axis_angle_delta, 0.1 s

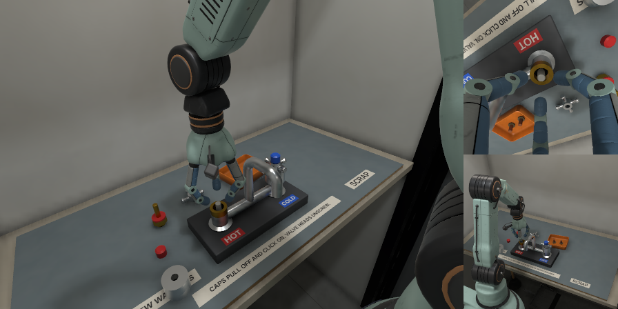R 351 71 132, 0 0 -100, 86 50 0, 37, tips 0 -27 147, 24 13 147, -23 13 146. Base. Camera -1 254 456, 72 -47 -51, -58 -81 -8

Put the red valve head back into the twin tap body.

position: 0.0 0.0 2.7; rotation: -0.10 1.00 0.00 0.1; gripper: 6.0; thumb: 0.0 -1.2 0.0; index: 0.9 0.6 0.0; middle: -1.0 0.6 0.0
